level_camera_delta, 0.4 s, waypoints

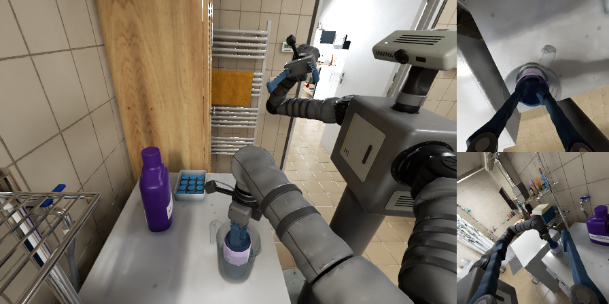R 199 127 656, -41 21 -89, -81 37 46, 124. L 51 494 374, -6 100 3, 45 0 89, 20. Camera 627, 3 50 86, 100 -5 0

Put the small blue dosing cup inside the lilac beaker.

L500526500500500500503
